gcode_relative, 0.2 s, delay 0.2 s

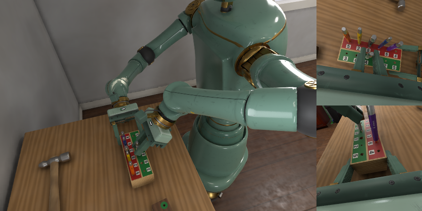R 534 202 33, -4 92 -39, 100 4 0, 70. L 521 292 94, 63 2 -78, 4 -100 0, 17. Camera 540 654 620, -17 -69 -70, -96 28 -4

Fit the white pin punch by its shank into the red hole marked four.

T1 G91 G1 X0.0 Y0.0 Z0.0 A0.0 B0.0 C0.0 S59.7
T2 G91 G1 X-0.3 Y-0.2 Z0.1 A0.0 B0.0 C0.0 S0.3
